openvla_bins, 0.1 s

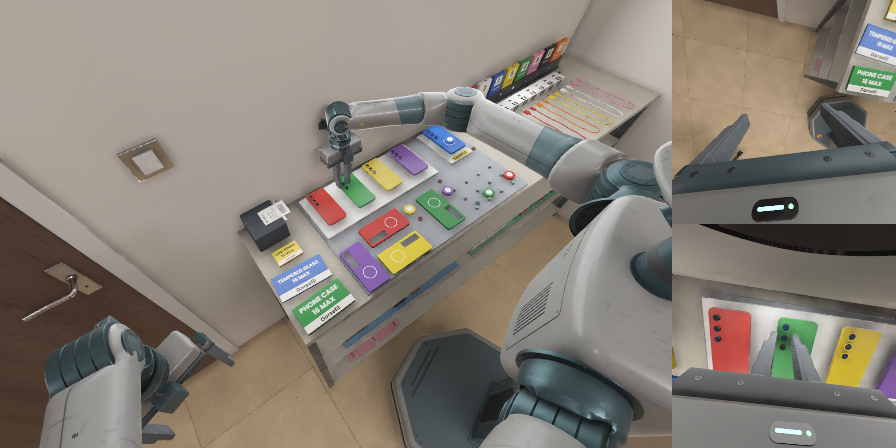R 25 -146 1085, 6 57 82, 82 -49 28, 26. L -244 301 557, 6 57 82, 58 -69 43, 128. Base. Camera 866, -6 -57 -82

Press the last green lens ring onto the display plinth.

129 127 124 128 128 128 51 128 128 128 128 128 128 255 128 128 128
